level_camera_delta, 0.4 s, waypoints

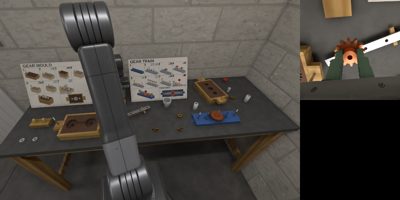R -176 556 630, 0 100 0, 99 0 16, 23. Base. Camera 705, 0 69 73, 100 0 0

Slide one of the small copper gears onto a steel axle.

R648499480500494499477
